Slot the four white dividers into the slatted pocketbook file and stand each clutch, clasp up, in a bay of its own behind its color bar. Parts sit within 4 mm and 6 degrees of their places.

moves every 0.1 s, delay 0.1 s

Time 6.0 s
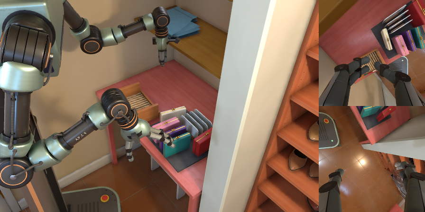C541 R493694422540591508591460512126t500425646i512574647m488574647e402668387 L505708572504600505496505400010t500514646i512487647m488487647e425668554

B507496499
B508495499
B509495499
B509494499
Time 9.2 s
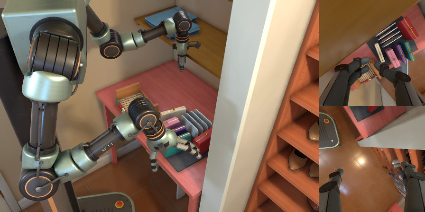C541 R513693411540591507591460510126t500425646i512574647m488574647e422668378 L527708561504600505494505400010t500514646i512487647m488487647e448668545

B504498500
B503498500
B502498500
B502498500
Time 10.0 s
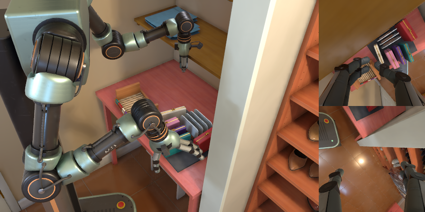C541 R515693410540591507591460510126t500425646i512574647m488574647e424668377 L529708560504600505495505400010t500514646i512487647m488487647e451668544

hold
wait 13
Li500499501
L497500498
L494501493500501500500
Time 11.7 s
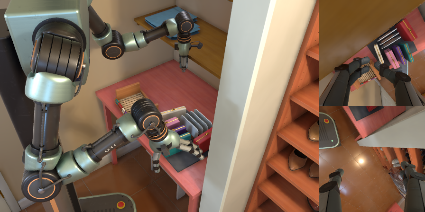C541 R515693410540591507591460510126t500425646i512574647m488574647e424668377 L529708560504600505495505400010t500514646i512487647m488487647e451668544

L488504485500502499500
L481508474501504499500i500501499
L479514468502508498500
L487523470502513497500
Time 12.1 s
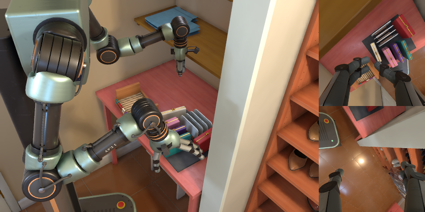C541 R515693410540591507591460510126t500425646i512574647m488574647e424668377 L524710553506600506490506401010t500514646i512487647m488487647e446671539

L497531477502516497500
L506536483503517496500
L510537488503518495500
L511537489502519495500
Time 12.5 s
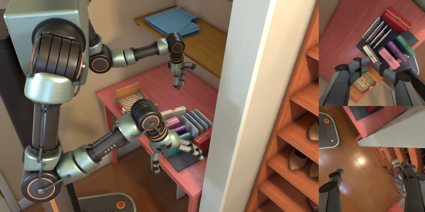C541 R515693410540591507591460510126t500425646i512574647m488574647e424668377 L525724543512599508468511406009t500514646i512488646m488487647e440674527

L511536489502519495500
L510536488501519495500
L510537488501519494500
L511537489501518494500
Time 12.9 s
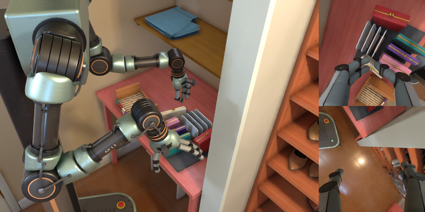C541 R515693410540591507591460510126t500425646i512574647m488574647e424668377 L530739539520598505445516418009t500514646i512488646m488487647e439674523

L512537489500518494500
L511536489500518494500
L509533491500516495500
L507527493499512496500
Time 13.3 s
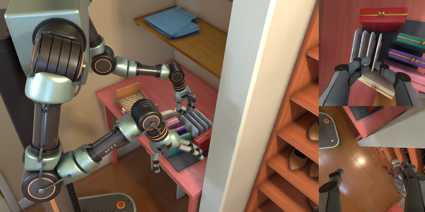C541 R515693410540591507591460510126t500425646i512574647m488574647e424668377 L535755534529596500427522435009t500514646i512488646m488487647e443673523

L504517496499507498500
L501510498500503499500
L500505499500501499500
hold
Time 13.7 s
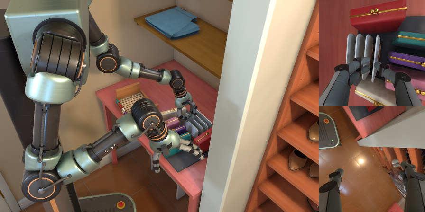C541 R515693410540591507591460510126t500425646i512574647m488574647e424668377 L537762533531595497422524442009t500514646i512488646m488487647e448672524

hold
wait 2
L498505500
L498510500
L499513501
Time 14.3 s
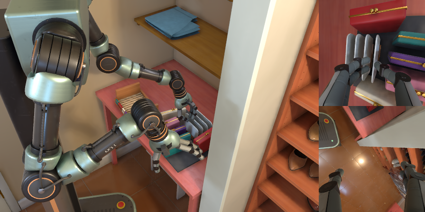C541 R515693410540591507591460510126t500425646i512574647m488574647e424668377 L537763533531595497422524442009t500514646i512488646m488487647e448671524

L500512501
L499509500
L499505500t500495500i500504500m500504500
L499502500i500505500m500505500
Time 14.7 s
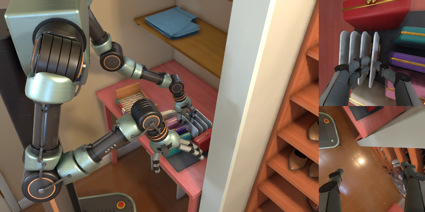C541 R515693410540591507591460510126t500425646i512574647m488574647e424668377 L537769533531595497422524442009t500514646i512488646m488487647e452670525

Lt500494500m500505500
Lt500494500i500505500m500505500
L499500500t500496498i500502499m500502499
Lt500491495i500507496m500507496
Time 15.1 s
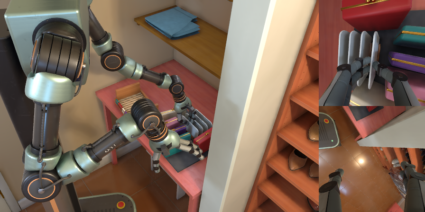C541 R515693410540591507591460510126t500425646i512574647m488574647e424668377 L537769533532595497422524442002t500509646i512491647m488491647e453670525

Lt500485492i500512494m500512494
Lt500484491i500513494m500513494
L499498500
L499491500
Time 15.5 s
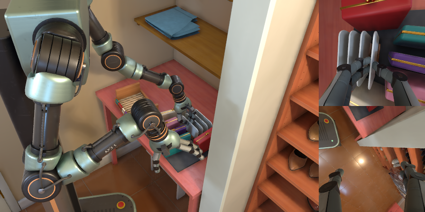C541 R515693410540591507591460510126t500425646i512574647m488574647e424668377 L537770533531595497422524442000t500508645i512492646m488492646e453670525

L499483500i500513494m500513494
L498470499500496501500
L496459498500490501500
L491453499500485501500
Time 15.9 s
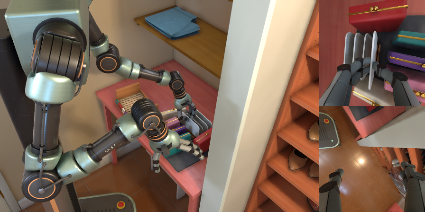C541 R515693410540591507591460510126t500425646i512574647m488574647e424668377 L537761532531595498424523439000t500508645i512492646m488492646e448672524

L484455503500482501500
L476462508500481501500
L470468513499480501500
L463476519499481501500
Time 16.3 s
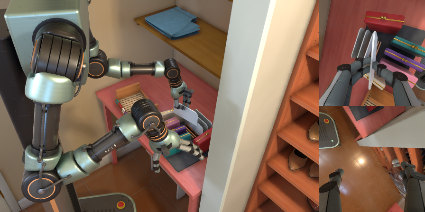C541 R515693410540591507591460510126t500425646i512574647m488574647e424668377 L529744534529596505442522422000t500508645i512492646m488492646e436675519

L458481525500481501500
L455488529500481502500
L456493531499481501500
L456498534499481501500
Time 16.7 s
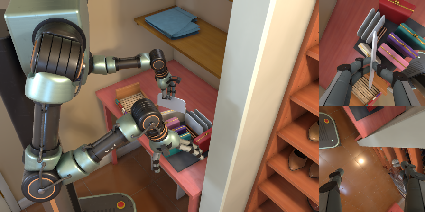C541 R515693410540591507591460510126t500425646i512574647m488574647e424668377 L511737544525596512465520409000t500508645i512492646m488492646e420676523

L456502537499480501500
L458505540499480501500
L462507540499481501500
L463510541499481501500
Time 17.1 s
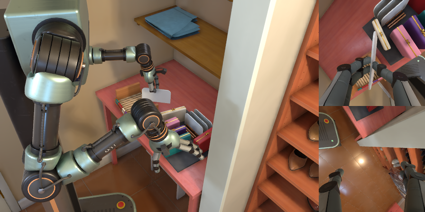C541 R515693410540591507591460510126t500425646i512574647m488574647e424668377 L493738559520597517492519402000t500508645i512492646m488492646e405672538

L463514542500480502500
L465516541499481501500
L466518540499481501500
L467521539499481500500
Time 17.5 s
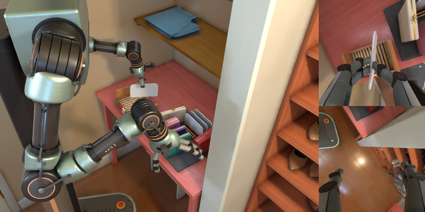C541 R515693410540591507591460510126t500425646i512574647m488574647e424668377 L478744576513597520519517403000t500508645i512492646m488492646e396664554

L468524537499481500500
L469526533499481500500
L475524526500484500500
L482519517500489500500
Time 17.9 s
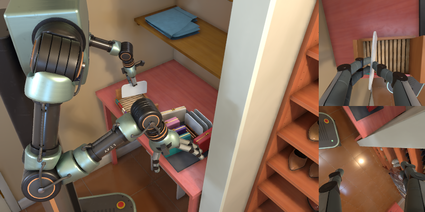C541 R515693410540591507591460510126t500425646i512574647m488574647e424668377 L464755590507598521544515412000t500508645i512492646m488492646e393658563

L489513509500494500500
L495508503500497500500
L498505500
hold
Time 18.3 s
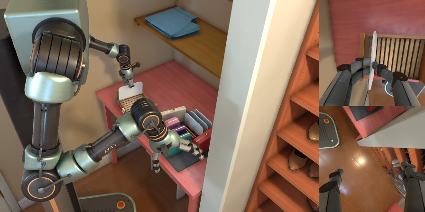C541 R515693410540591507591460510126t500425646i512574647m488574647e424668377 L460760594506598521551515416000t500508645i512492646m488492646e394659563

hold
hold
L500502499
L501505498501500500500
L501506498501500499500
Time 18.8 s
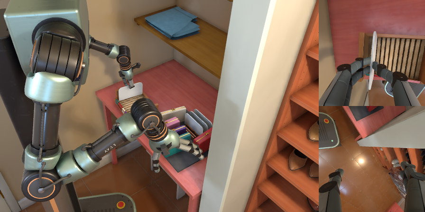C541 R515693410540591507591460510126t500425646i512574647m488574647e424668377 L460762594506598521551516416000t500508645i512492646m488492646e394659562

L500505498501500498500
L498506499502500497500
L496508498502500497500
L497510498502500497500
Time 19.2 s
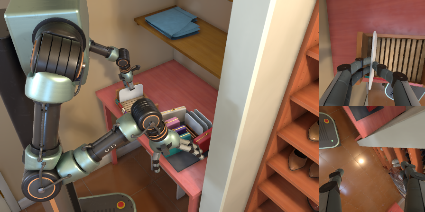C541 R515693410540591507591460510126t500425646i512574647m488574647e424668377 L460765594508597524552516416000t500508645i512492646m488492646e395661560

L499511499
L500509500
L500505500
hold
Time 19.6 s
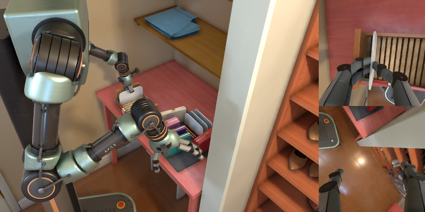C541 R515693410540591507591460510126t500425646i512574647m488574647e424668377 L460769593510596525552516416000t500508645i512492646m488492646e396663557

L499500499
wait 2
L500499500t500488495i500510496m500510496
L500500500t500496499i500503499m500503499
Lt500501500i500499500m500499500
Lt500502500i500498500m500498500
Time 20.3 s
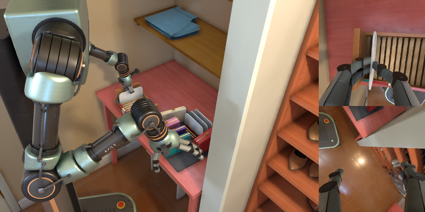C541 R515693410540591507591460510126t500425646i512574647m488574647e424668377 L460769593510596525552516416000t500509646i512492646m488492646e396663557

L499494500t500503500i500497500m500497500
L500488500
L500481499500501500500
L502478497500502500500t500502500
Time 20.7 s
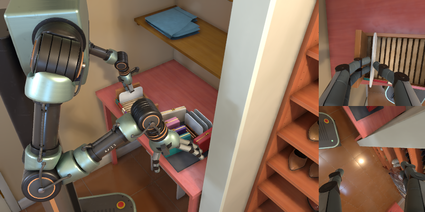C541 R515693410540591507591460510126t500425646i512574647m488574647e424668377 L460766593510596525552516416006t500512646i512489646m488489646e395662558

L508484493500506501500
L516493488501511501500i500499500m500499500
L521497484501515500500
L521498483501515500500
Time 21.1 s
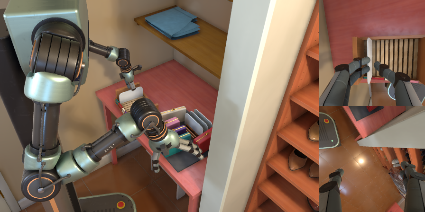C541 R515693410540591507591459510126t500425646i512574647m488574647e424668377 L465761590512596524542517411008t500513646i512488646m488488646e393661559

L516498486501512500500
L512498489501509500500
L507499494501506500500
L503499497
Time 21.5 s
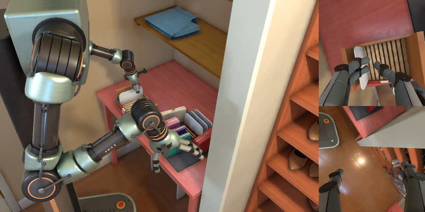C541 R515693410540591507591460510126t500425646i512574647m488574647e424668377 L472760585516596523527519405009t500513646i512487646m488487646e396664555

L501499498500501500500
L500499499
hold
hold
B503497500
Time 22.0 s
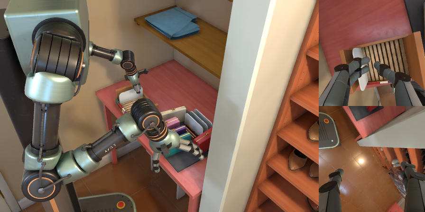C541 R515693410540591507591460510126t500425646i512574647m488574647e424668377 L472761584516596523525519405009t500513646i512487646m488487646e396664554

B512489500
B524478500
B534469501
B539464501
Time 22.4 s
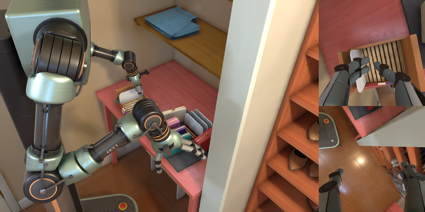C541 R518692408541591506591459511126t500425646i512574647m488574647e429668373 L476761582517596523525518405009t500513646i512487646m488487646e401664551

B538465501
B531471500
B519483500
hold
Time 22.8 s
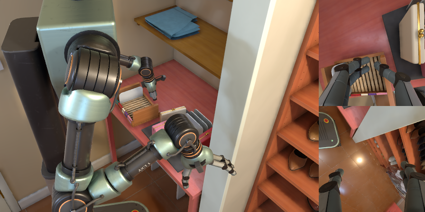C541 R540694395539592507591460510126t500425646i512574647m488574647e447668362 L496760569515596524525519405009t500513646i512487646m488487646e418664539

hold
hold
hold
hold
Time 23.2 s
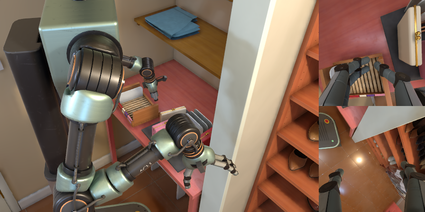C541 R538693396540591507591459511126t500425646i512574647m488574647e447668361 L495761570516596523525519405009t500513646i512487646m488487646e419664539

hold
hold
hold
hold
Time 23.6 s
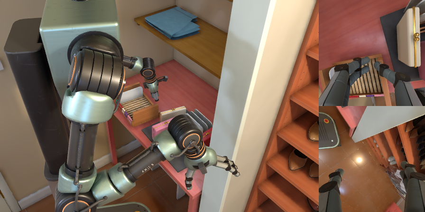C541 R540694394540592507591460511126t500425646i512574647m488574647e448668361 L496761569516596523525519405009t500513646i512487646m488487646e420664539

hold
L504498496500502500500
L512497490501506500500
L522494482501511500500
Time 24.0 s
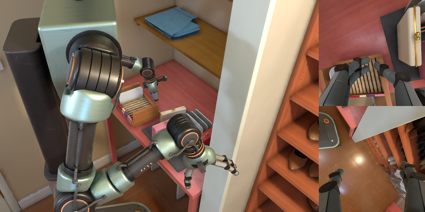C541 R539693395540591507591459511126t500425646i512574647m488574647e448668361 L496761569516596523524519405009t500513646i512487646m488487646e420664538

L529493477502515500500
L530493476502518500500
L528494477502519500500
L524495480502519500500
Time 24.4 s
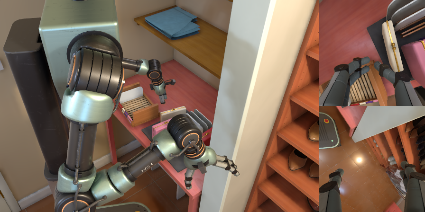C541 R540693395540591507591460511126t500425646i512574647m488574647e448668361 L508758561520595522505521402009t500513646i512487646m488487646e425669532

L521496482502519500500
L518498485502519499500
L517499486501520499500
L516501487501519499500
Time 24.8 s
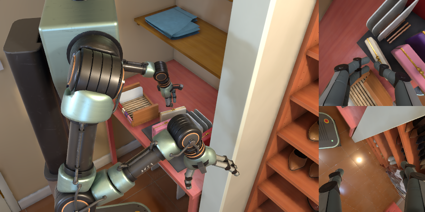C541 R540693395540591507591460511126t500425646i512574647m488574647e448668361 L517757553526595518478524405009t500513646i512487646m488487646e430671527

L517501486502519499500
L518502485502519499500
L521503483501520499500
L524505481501519499500
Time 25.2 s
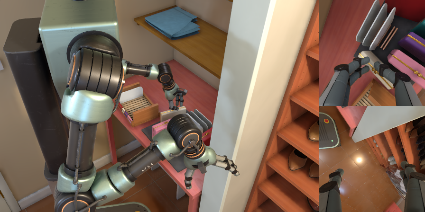C541 R539693395540591507591460511126t500425646i512574647m488574647e448668361 L525758548531594512454527416009t500513646i512487646m488487646e435673525

L527505480501519498500
L529506478501518498500
L529506478501517499500
L524504482501513499500
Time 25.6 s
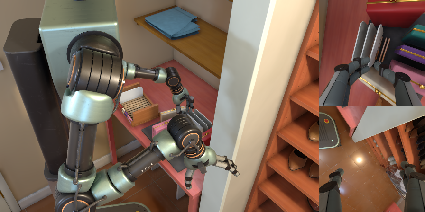C541 R540693395540591507591460511126t500425646i512574647m488574647e448668361 L537760540535593505433529432009t500513646i512487646m488487646e444675520

L515502488501509499500
L506502494
L502502498
hold
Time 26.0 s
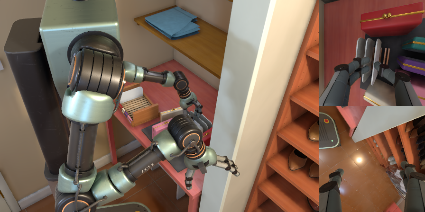C541 R540693395540591507591460511126t500425646i512574647m488574647e448668361 L544762534537593501424530442009t500513646i512487646m488487646e452675518

hold
L499500500
hold
L499500500
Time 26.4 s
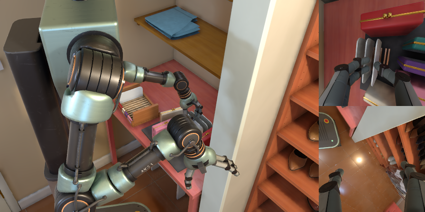C541 R540693395540591507591460511126t500425646i512574647m488574647e448668361 L545763534537593501424530442009t500513646i512487646m488487646e453675518

L499505500
R499499500 L499510500
L499514499
L499513500
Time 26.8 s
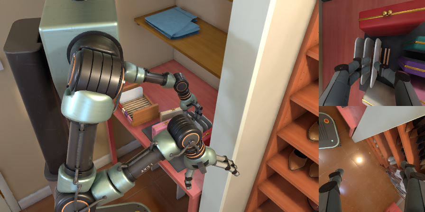C541 R540693395540591507591460511126t500425646i512574647m488574647e448668361 L545765534537593501424530442009t500513646i512487646m488487646e454675517

L499510500
L499505500t500495500i500504500m500504500
L499502500
Lt500495500i500504500m500504500
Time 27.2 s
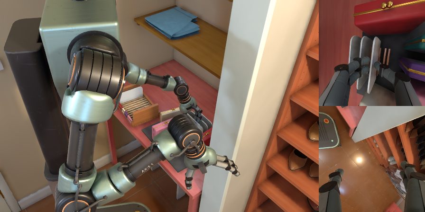C541 R540693395540591507591460511126t500425646i512574647m488574647e448668361 L545770534537593501424530442007t500512646i512488646m488488646e456674517

L500500500t500499500i500505500m500505500
Lt500496498i500503499m500503499
Lt500489495i500507497m500507497
Lt500483491i500511494m500511494
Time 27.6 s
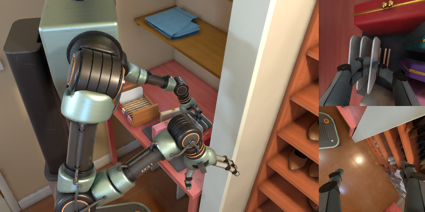C541 R540693395540591507591460511126t500425646i512574647m488574647e448668361 L545770534537593501424530442001t500509646i512491647m488491647e457674517

Lt500483491i500512494m500512494
L499498500i500513494m500513494
L499491500
L499482500t500484492
L497472499499498500500
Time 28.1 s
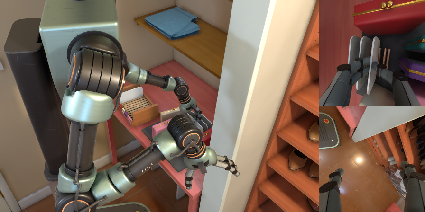C541 R540693395540591507591460511126t500425646i512574647m488574647e448668361 L545769534536593501424530442000t500508645i512492646m488492646e456675517

L494465498499495501500
L488462496500489501500
L482461494500483501500
L476464496500480502500
